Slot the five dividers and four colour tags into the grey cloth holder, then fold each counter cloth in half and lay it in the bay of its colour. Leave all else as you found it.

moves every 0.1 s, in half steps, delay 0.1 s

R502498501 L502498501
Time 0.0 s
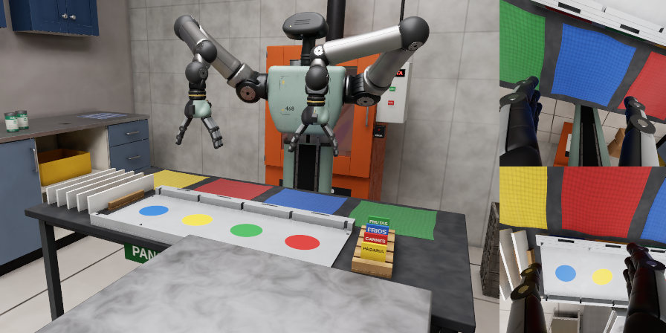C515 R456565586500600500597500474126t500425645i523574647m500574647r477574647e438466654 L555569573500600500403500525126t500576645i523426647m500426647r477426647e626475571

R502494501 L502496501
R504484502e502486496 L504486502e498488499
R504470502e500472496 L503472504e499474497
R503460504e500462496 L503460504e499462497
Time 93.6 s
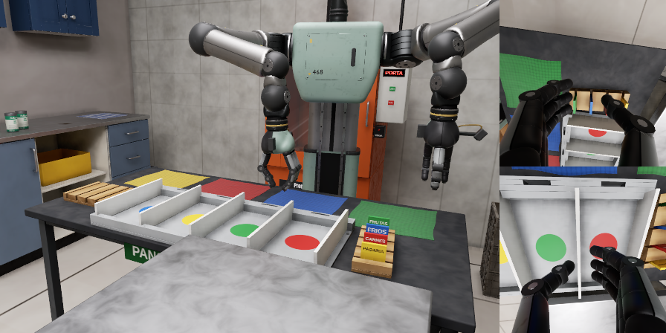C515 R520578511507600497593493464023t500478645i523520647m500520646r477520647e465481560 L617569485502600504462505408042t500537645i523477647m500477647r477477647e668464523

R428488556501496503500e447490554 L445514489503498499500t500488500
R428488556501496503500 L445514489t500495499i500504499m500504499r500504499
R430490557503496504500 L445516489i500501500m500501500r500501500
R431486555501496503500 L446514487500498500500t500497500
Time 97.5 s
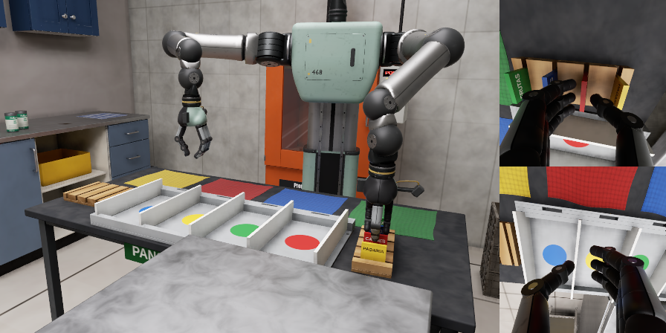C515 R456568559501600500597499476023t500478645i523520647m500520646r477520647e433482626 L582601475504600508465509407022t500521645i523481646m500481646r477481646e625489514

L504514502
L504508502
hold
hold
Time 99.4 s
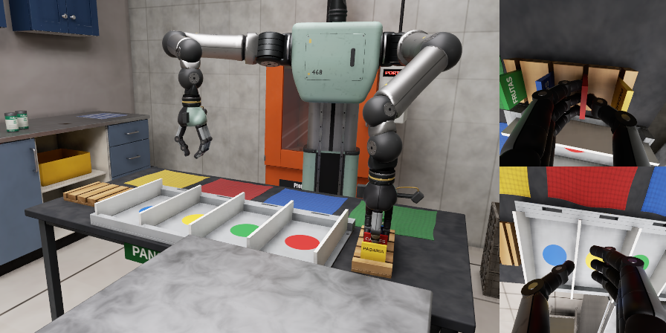C515 R456568559501600500597499476023t500478645i523520647m500520646r477520647e433482626 L582604475504600508465509407002t500512644i523492646m500492646r477492646e624491514

hold
hold
L502488501
L504480502
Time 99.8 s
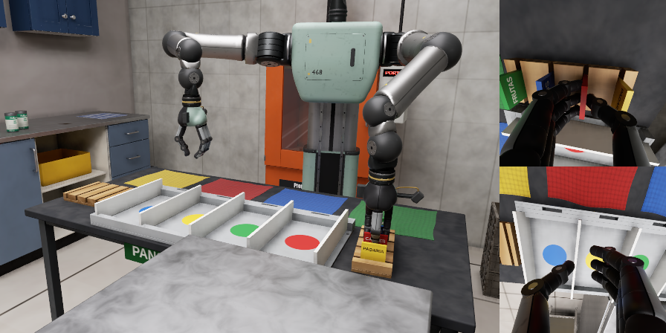C515 R456568559501600500597499476023t500478645i523520647m500520646r477520647e433482626 L582604475504600508465509407002t500511644i523492646m500492646r477492646e624491514

L504474502
L503472504
L501464503
L503456504
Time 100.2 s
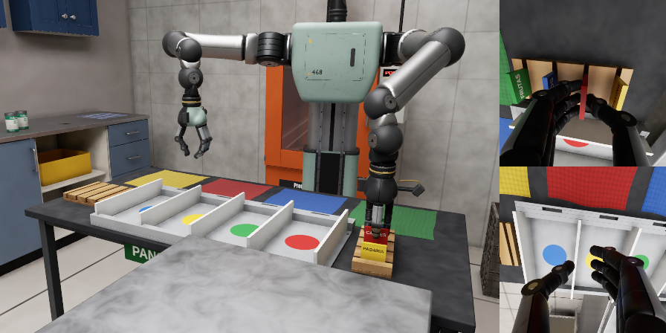C515 R456568559501600500597499476023t500478645i523520647m500520646r477520647e433482626 L582599475503600508465509407002t500511644i523492646m500492646r477492646e626488514

L502440505
L499432511502502501500
L490446535e505460503
L478470563501502498500
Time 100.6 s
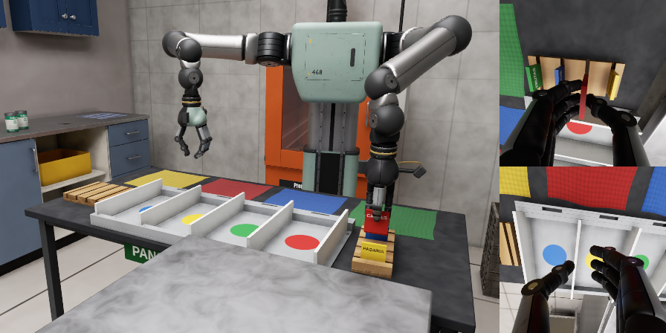C515 R456568559501600500597499476023t500478645i523520647m500520646r477520647e433482626 L581587476503600508465509407002t500511644i523492646m500492646r477492646e629480514

L471488577501504498500
L468496580500504500500
L468500580
L468500580502504501500
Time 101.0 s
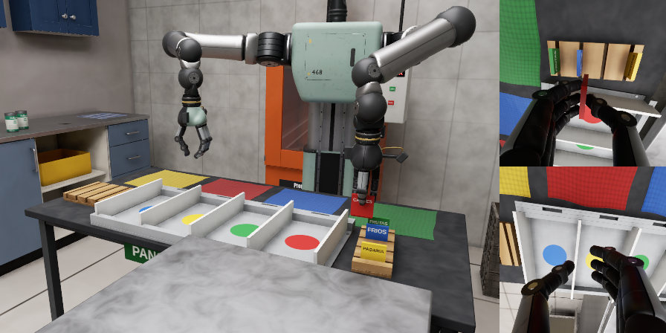C515 R456568559501600500597499476023t500478645i523520647m500520646r477520647e433482626 L575583491504600508462509408002t500511644i523492646m500492646r477492646e631476514

L467500582502504501500
L467498582500504500500
L470498581500504500500
L468498580
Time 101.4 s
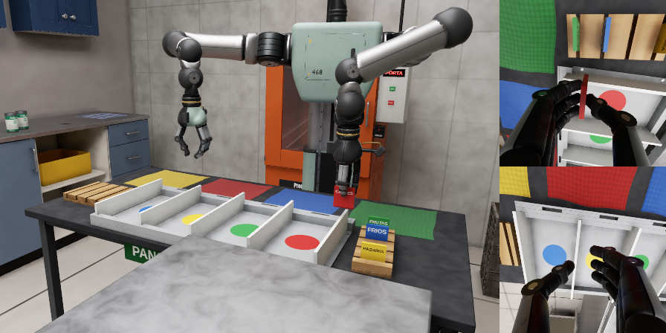C515 R456568559501600500597499476023t500478645i523520647m500520646r477520647e433482626 L567583508504600508460509409002t500511644i523492646m500492646r477492646e628477514

L468500580502504501500e464500505
Re502494492 L470504576e459504507
L478520565500502500500e465520503
R502498501499498502500 L483538545500502500500
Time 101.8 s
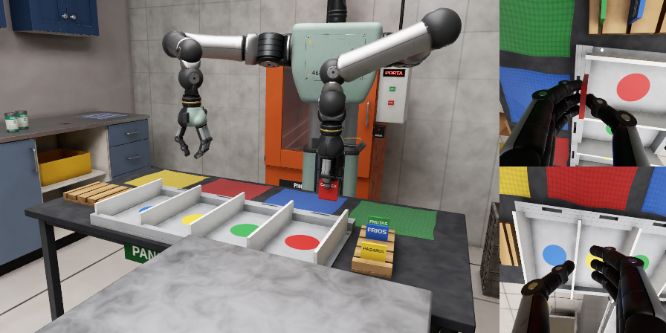C515 R456568560501600500597499476023t500478645i523520647m500520646r477520647e433482626 L559584525504600508458509410002t500511644i523492646m500492646r477492646e621477515

R504500502 L493546523t500471482i500518491m500518491
R504498502500500500500 L500540509
L502530501
L504522502
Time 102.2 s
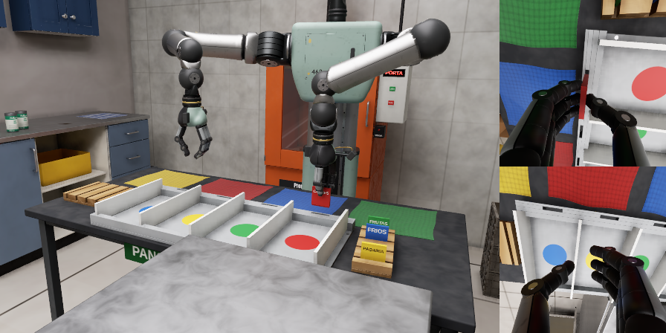C515 R456568559500600500597500477023t500478645i523520647m500520646r477520647e433481626 L556592531504600508457509410002t500511644i523492646m500492646r477492646e616484516

hold
hold
L502498501
hold
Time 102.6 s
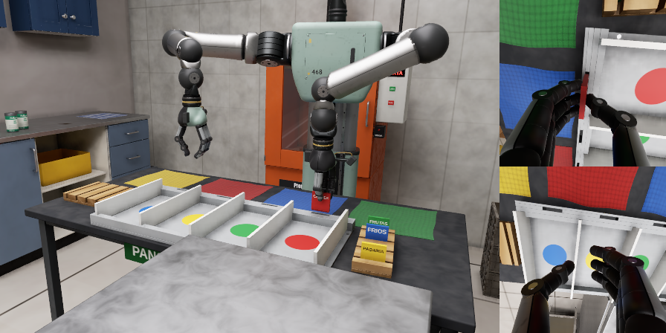C515 R456568560500600500597500477023t500478645i523520647m500520646r477520647e433481626 L556595531504600508457509410002t500511644i523492646m500492646r477492646e616486516

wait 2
L502502501
L502504501
L502504501
L502504501
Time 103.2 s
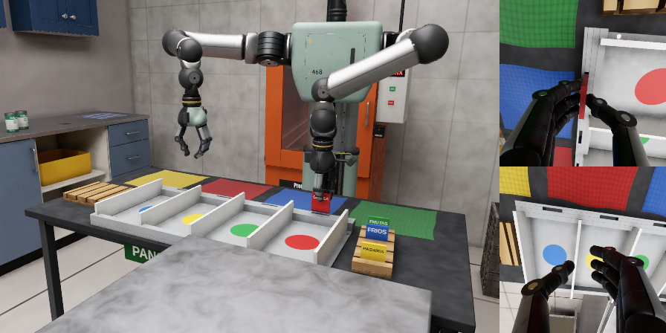C515 R456568559500600500597500477023t500478645i523520647m500520646r477520647e433481626 L556596531504600508457509410002t500511644i523492646m500492646r477492646e616487516

L502506501
L502506501
L502506501
L504506502
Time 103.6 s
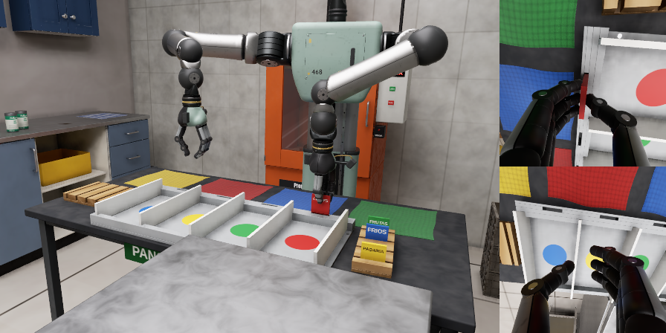C515 R456568559500600500597500477023t500478645i523520647m500520646r477520647e433481626 L556598531504600508457509410002t500511644i523492646m500492646r477492646e616488516

L504506502
L504506502
L502504501
hold
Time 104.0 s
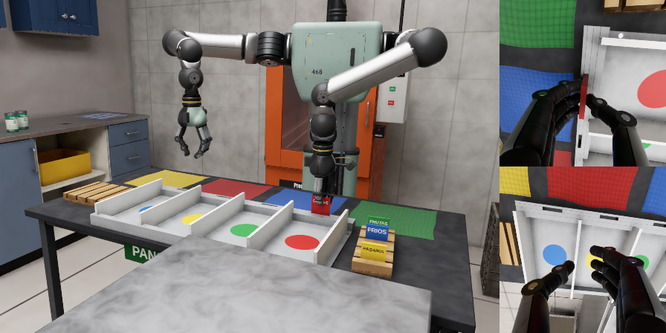C515 R456568560500600500597500477023t500478645i523520647m500520646r477520647e433481626 L557599531504600508457509410002t500511644i523492646m500492646r477492646e615489516

Lt500472483r500518491
hold
hold
L502502501
L502508501
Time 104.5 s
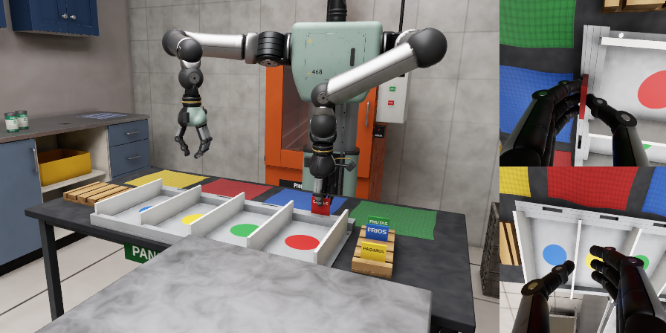C515 R456568559500600500597500477023t500478645i523520647m500520646r477520647e433481626 L556600530504600508457509410002t500511644i523492646m500492646r477492646e615489516

L504510502
L502508501500500500500
L502508501
L502508501
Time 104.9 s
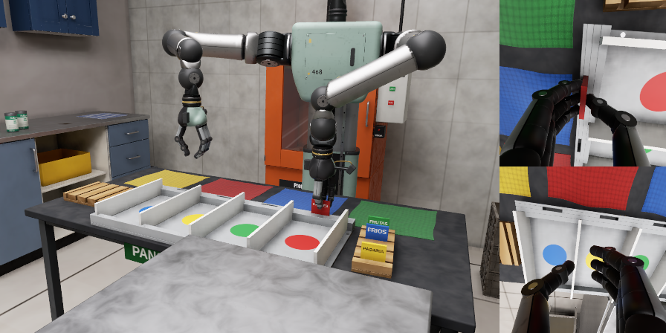C515 R456568559500600500597500477023t500478645i523520647m500520646r477520647e433481626 L556602531505600509457510410002t500511644i523492646m500492646r477492646e615490516

L502508501
L502510501
L502510501
L502508501
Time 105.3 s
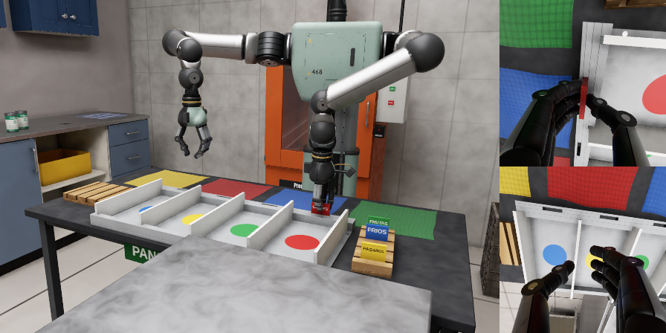C515 R456568560500600500597500477023t500478645i523520647m500520646r477520647e433481626 L557604531505600509457510410002t500511644i523492646m500492646r477492646e614492516

L502508501
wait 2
L502504501t500485493i500509496m500509496r500509496
L502500501t500501500i500501500m500501500r500501500
Li500499500m500499500r500499500
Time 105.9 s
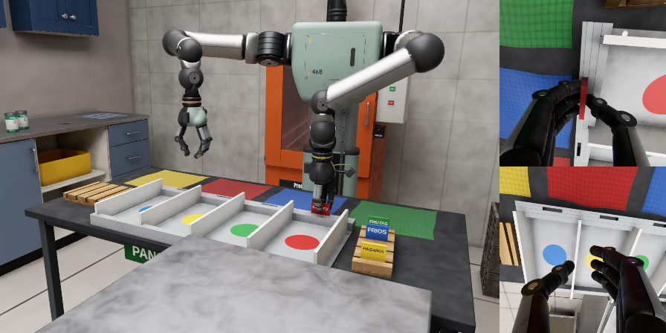C515 R456568560500600500597500477023t500478645i523520647m500520646r477520647e433481626 L557604531505600508457510410002t500511644i523492646m500492646r477492646e614492516

hold
Lt500500499
Lt500501500i500499500m500499500r500499500
Lt500505500i500495500m500495500r500495500
Lt500510501i500489500m500489500r500489500
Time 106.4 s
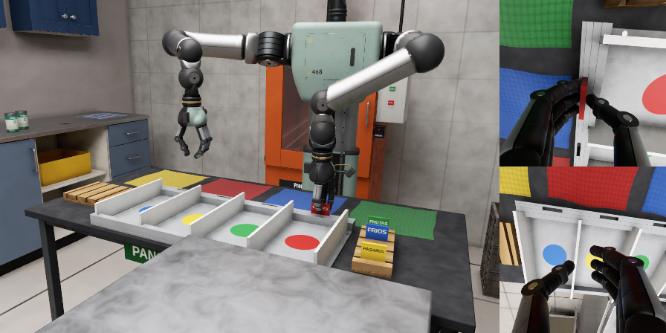C515 R456568559500600500597500477023t500478645i523520647m500520646r477520647e433481626 L556604530505600508457510410007t500514644i523489647m500489647r477489647e614492516

Li500491500m500491500r500491500
Lt500505501i500495500
hold
L504492502
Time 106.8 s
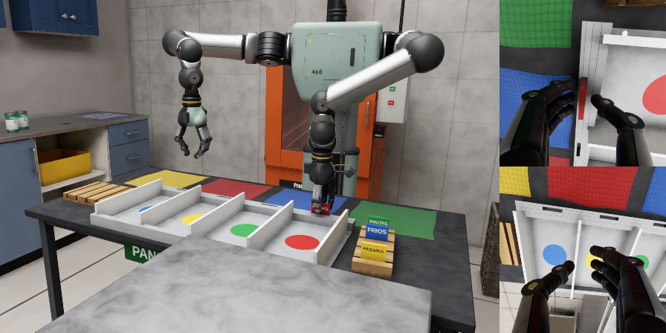C515 R456568559500600500597500477023t500478645i523520647m500520646r477520647e433481626 L556604530505600508457510410024t500522645i523480647m500480647r477480647e614492516

L504482502
L502474501
L502468501
L504454500
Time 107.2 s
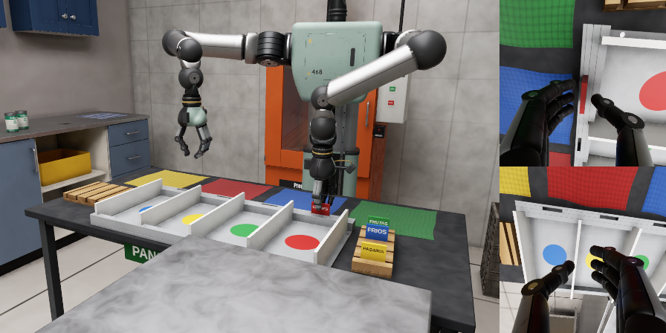C515 R456568559500600500597500477023t500478645i523520647m500520646r477520647e433481626 L556600530504600508457509410025t500522645i523480647m500479647r477480647e615490516

L509440500
L526446484500498500500e526460497
L550466466e548466492
L563484453500496500500
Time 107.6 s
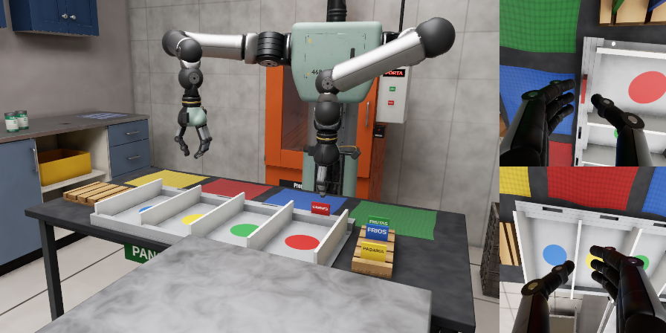C515 R456568560500600500597500477023t500478645i523520647m500520646r477520647e433481626 L560590528504600508457509410025t500522645i523480647m500479647r477480647e619483515

L567494448500494500500
L569500449500494500500
L569498449500496500500
L568498451500496500500
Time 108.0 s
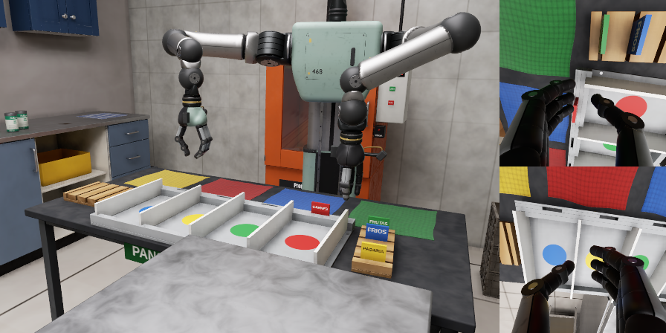C515 R456568559500600500597500477023t500478645i523520647m500520646r477520647e433481626 L575589517504600508461509408025t500522645i523480647m500479647r477480647e634480514

L569498449498494499500
L564508451
L557522456500496500500e531506504
L537534474
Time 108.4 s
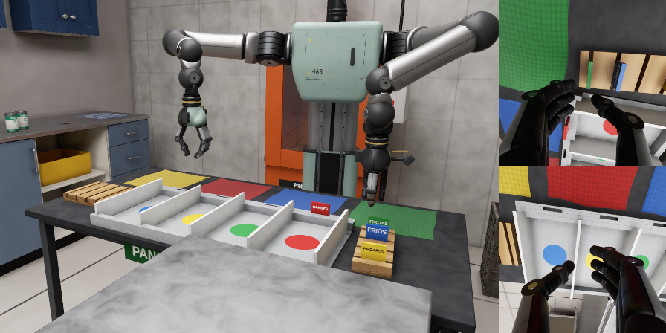C515 R456568560500600500597500477023t500478645i523520647m500520646r477520647e433481626 L589590506504600508464509407025t500522645i523480647m500479647r477480647e646479515

L516538490
L504534500
L502528501
L501522503
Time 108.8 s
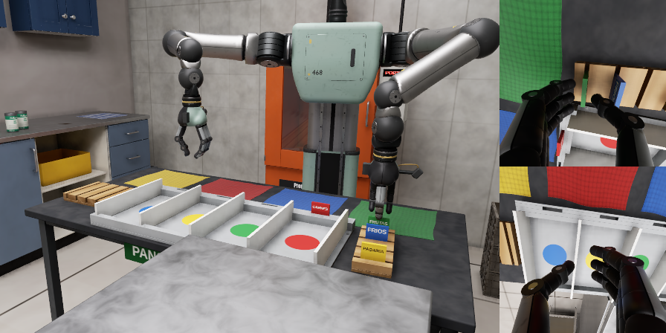C515 R456568559500600500597500477023t500478645i523520647m500520646r477520647e433482626 L592598503504600509465509407025t500522645i523480647m500479647r477480647e648483515

L501520503
L502518501
L502518501
L502510501
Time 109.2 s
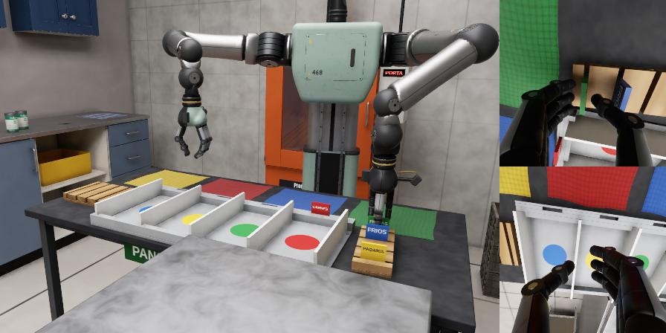C515 R456568559500600500597500477023t500478645i523520647m500520646r477520647e433482626 L592602503504600509465509407025t500522645i523480647m500479647r477480647e646486515

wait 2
L504500502t500499500i500501500m500501500r500501500
Lt500496500i500504500m500504500r500504500
Lt500495500i500505500m500505500r500505500
Lt500495500i500505500m500505500r500505500
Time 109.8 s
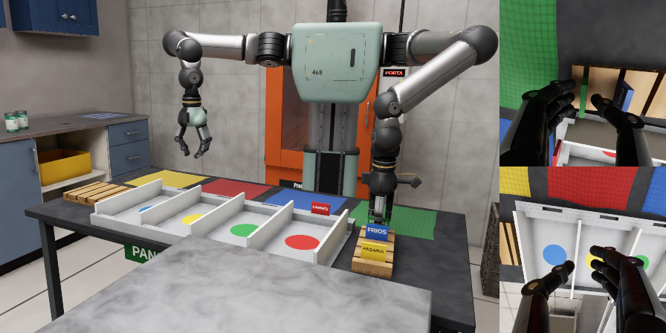C515 R456568560500600500597500477023t500478645i523520647m500520646r477520647e433482626 L592604503504600508465509407023t500521645i523481647m500481647r477481647e646487515

Lt500495500i500505500m500505500r500505500
Lt500495500i500505500m500505500r500505500
Lt500495500i500505500m500505500r500505500
Lt500495500i500505500m500505500r500505500
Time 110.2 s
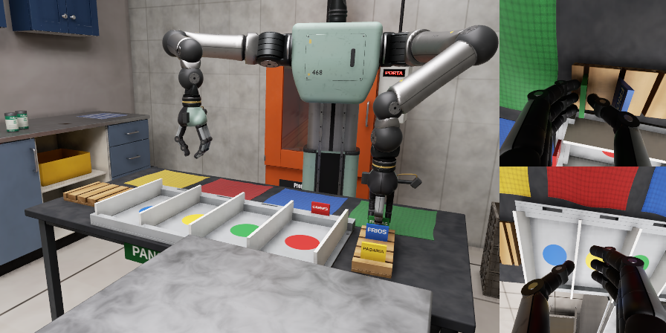C515 R456568559500600500597500477023t500478645i523520647m500520646r477520647e433482626 L592604503504600508465509407011t500515645i523487647m500487647r477487647e646487515

Lt500495500i500505500m500505500r500505500
Lt500500499i500501500m500506500r500501500
Lt500491496i500505498m500505498r500505498
Lt500478489i500511495m500510495r500511495
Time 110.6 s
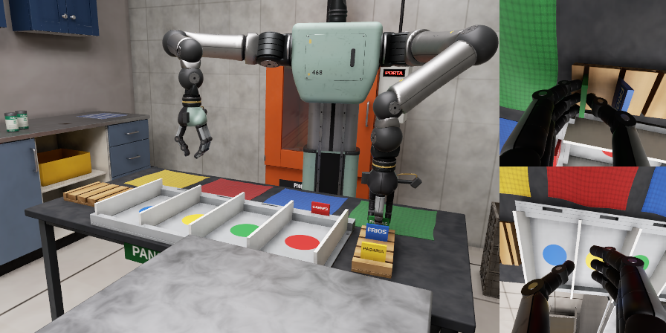C515 R456568560500600500597500477023t500478645i523520647m500520646r477520647e433482626 L592603503504600508465509407005t500513646i523491647m500491648r477490647e646487515

Lt500468480i500517491m500516491r500517491
Lt500468480i500518491m500517491
Lm500518491r500518491
Li500518491
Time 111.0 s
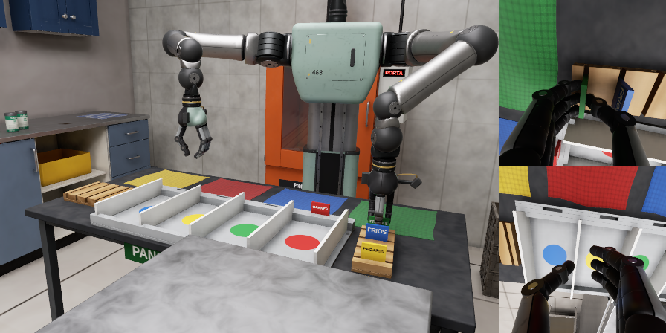C515 R456568559500600500597500477023t500478645i523520647m500520646r477520647e433482626 L592604503504600509465509407002t500511644i523492647m500492647r477492646e646487515

Lr500517492
hold
L502492501
L502482501
L502474501
L501472503
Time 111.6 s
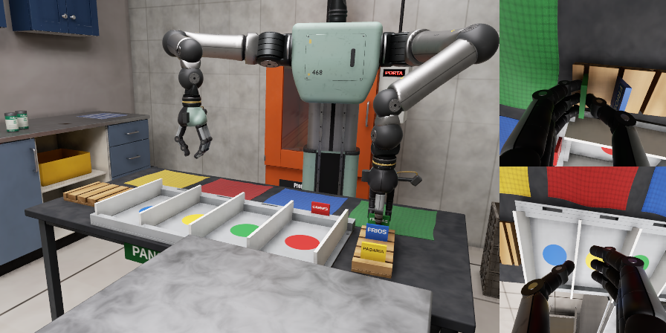C515 R456568559500600500597500477023t500478645i523520647m500520646r477520647e433482626 L592601503504600509465509407002t500511644i523492647m500492647r477492646e647486515

L504464502
L504454502
L497440505e505460503
L490428511e498456504
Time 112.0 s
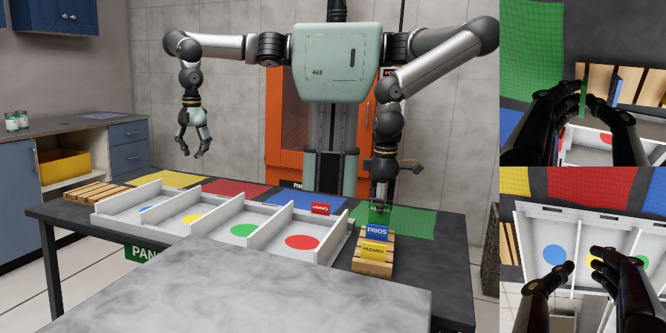C515 R456568559500600500597500477023t500478645i523520647m500520646r477520647e433482626 L592593503504600508465509407002t500511644i523492647m500492647r477492646e649481515

L469442523e482468500
L445472540500502500500e451490496
L428492547
L425498550501502498500
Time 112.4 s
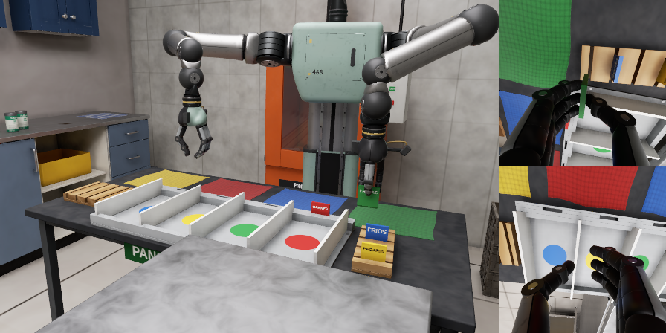C515 R456568560500600500597500476023t500478645i523520647m500520646r477520647e433481626 L583583509504600508464509407002t500511644i523492647m500492647r477492646e645475515

L424500552500504500500
L429500550500504500500
L428498552
L426498551502502501500
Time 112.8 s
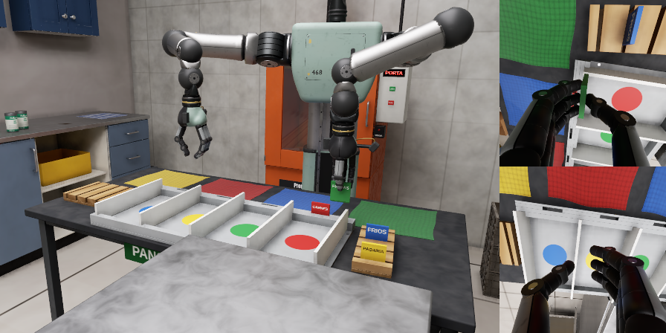C515 R456568559500600500597500477023t500478645i523520647m500520646r477520647e433481626 L566583520505600508462509408002t500511644i523492647m500492647r477492646e630477514

L425498550e423506512
L426500551500504500500
L426498551
L426498553501502503500
